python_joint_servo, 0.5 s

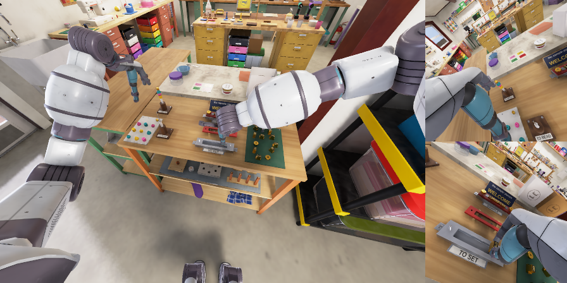R joints 117 27 -125 116 -131 68 -65, 630 -27 908, -8 2 -100, 98 -19 -8, 3, tips 21 42 153, 24 75 155, 9 56 79. L joints 57 38 -10 103 38 -96 16, 763 381 1098, 0 0 -100, -100 0 0, 119, tips 21 13 152, 30 -130 154, 6 -130 154. Torso joints 513. Base. Camera 167 4 1478, 62 4 -79, 6 -100 0
right.servo_j([2.046, 0.472, -2.184, 2.022, -2.290, 1.195, -1.129])
right.gripper.move(0.003)
right.move_thumb(0.021, 0.042, 0.153)
right.move_index(0.024, 0.075, 0.155)
right.move_middle(0.009, 0.056, 0.079)
left.servo_j([0.995, 0.661, -0.175, 1.791, 0.659, -1.670, 0.273])
left.gripper.move(0.119)
left.move_thumb(0.021, 0.013, 0.152)
left.move_index(0.030, -0.130, 0.154)
left.move_middle(0.006, -0.130, 0.154)
torso.move(0.513)
base.move(0.000, 0.000, 0.000)

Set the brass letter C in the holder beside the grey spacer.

right.servo_j([2.023, 0.465, -2.186, 2.011, -2.310, 1.200, -1.103])
right.gripper.move(0.000)
right.move_thumb(0.023, 0.055, 0.149)
right.move_index(0.026, 0.061, 0.151)
right.move_middle(0.009, 0.055, 0.079)
